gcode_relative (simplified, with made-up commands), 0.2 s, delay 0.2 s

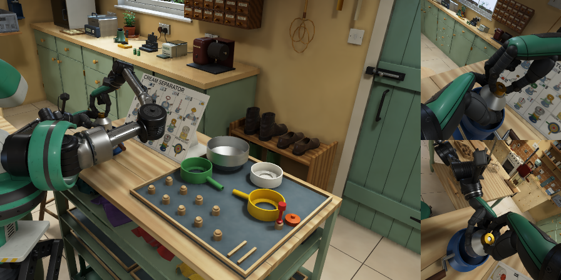R 557 -200 166, -1 -1 -100, 28 96 -1, 21, tips 14 28 124, 24 64 125, 6 65 124, -10 40 61, -21 39 55. L 556 -201 118, 8 -89 -45, -100 -9 1, 62, tips 16 -9 124, 24 -86 125, 6 -87 126, -11 -43 56, -22 -42 51. Base. Camera -787 -567 738, 89 -6 -45, -4 -100 5

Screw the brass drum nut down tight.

T1 G91 G1 X0.5 Y-1.6 Z0.6 A-0.1 B0.0 C-24.1 S6.2
T1 M100 (thumb) 0.2 -5.9 2.8
T1 M100 (index) 0.1 2.4 1.1
T1 M100 (middle) 0.3 2.2 0.5
T1 M100 (ring) 0.1 0.4 -1.6
T1 M100 (little) -0.2 1.0 -1.3
T2 G91 G1 X0.0 Y0.0 Z0.0 A0.0 B0.0 C0.0 S47.4
